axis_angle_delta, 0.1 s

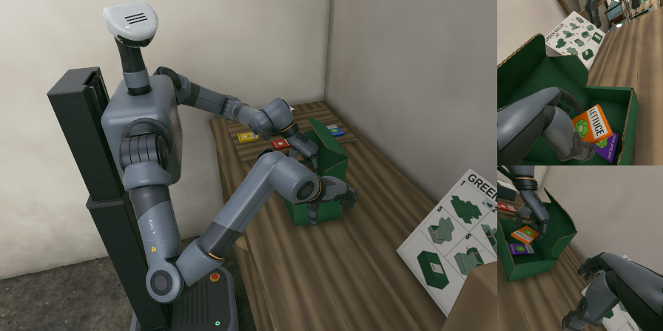R 499 -325 1023, 15 9 -98, 84 51 18, 78, tips 17 -1 124, 28 94 125, 6 94 125, -17 95 121. L 516 -53 942, 0 0 -100, -81 59 0, 36, tips 17 -9 124, 26 -78 125, 6 -45 65, -13 -42 58. Base. Camera 257 -936 1613, 7 82 -57, 99 -13 -6

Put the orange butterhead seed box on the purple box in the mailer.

right position: 0.0 0.1 0.0; thumb: 0.0 0.0 0.0; index: 0.0 -0.1 0.0; middle: 0.0 0.0 0.0; ring: 0.0 0.0 0.0
left position: 1.0 0.6 -3.8; rotation: 0.15 0.02 0.99 0.4; gripper: 2.1; thumb: 0.1 -0.7 0.0; index: 0.0 0.6 -0.1; middle: 0.0 0.0 0.0; ring: 0.0 0.0 0.0
base: 0.0 0.0 0.0
